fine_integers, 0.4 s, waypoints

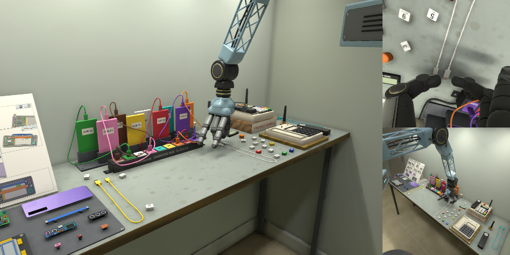R 682 368 852, -3 3 -100, -81 59 4, 21, tips 0 -23 158, 30 123 159, 0 21 160, -30 124 157. Base. Camera -398 589 1231, 95 -9 -29, -9 -100 0
68190,36836,85154,14156,-27854,-582,2088,0,-2299,15765,3034,12268,15886,0,2119,16026,-3034,12432,15713,0,0,0

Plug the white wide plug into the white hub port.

67781,36797,82410,14606,-27612,-572,2177,0,-2357,15757,3034,12518,15696,0,2185,16020,-3034,12429,15749,1,3,2
